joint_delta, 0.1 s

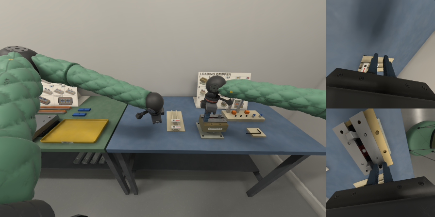R joints 94 43 -92 116 -88 89 -18, 678 -113 128, 0 0 -100, -100 -4 0, 14. L joints 112 48 -117 137 62 -79 -153, 627 174 114, 49 11 -87, 79 38 49, 15. Torso joints 621. Base. Camera 148 20 547, 79 19 -58, 23 -97 0

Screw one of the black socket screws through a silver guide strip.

R506500500500505502246500 L505501503500507498497500 T494 B500500500
